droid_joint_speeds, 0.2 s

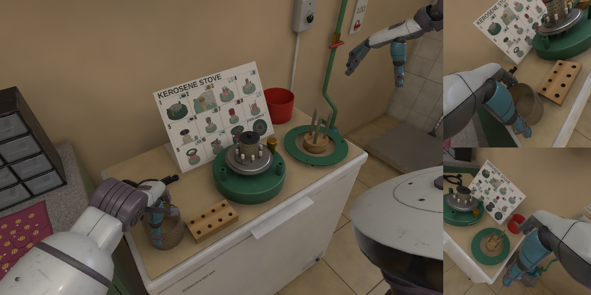R joints 37 104 31 111 110 -76 9, 595 -438 323, -1 0 -100, 94 34 -1, 119, tips 21 -14 152, 30 130 154, 6 130 155. L joints 136 79 -88 131 81 -65 30, 613 283 92, 0 0 -100, -91 43 0, 118, tips 21 12 152, 34 -126 155, 9 -128 154. Torso joints 272. Camera 143 308 720, 68 -33 -66, -48 -88 -5

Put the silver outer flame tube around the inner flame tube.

[0.00, 0.00, 0.00, 0.00, 0.00, 0.00, 0.00, 0.00, 0.000, 0.000, 0.000, 0.000, 0.000, 0.000, 0.000, 0.000, 0.000, -0.01, 0.00, 0.00, 0.00, -0.01, 0.01, 0.00, 0.12, -0.002, -0.037, 0.006, 0.000, 0.022, 0.002, 0.000, 0.026, 0.000, 0.000]
